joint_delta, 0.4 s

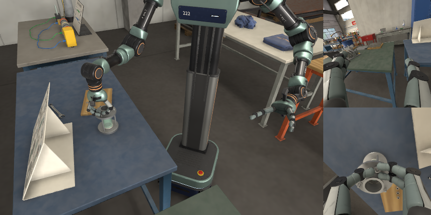R joints 25 15 69 14 -94 63, 543 -357 122, 0 0 -100, 36 -93 0, 5, tips 0 -13 130, 12 8 131, -12 9 131. L joints -31 47 95 4 30 110, 468 381 247, 91 -40 -7, -41 -87 -28, 126, tips 0 75 145, 12 -74 147, -12 -74 147. Torso joints 933. Base. Camera 1235 228 808, -75 -29 -60, -36 93 0

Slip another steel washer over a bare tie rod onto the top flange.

R501498488498511498495t500504498i500497498m500497499 B500500500
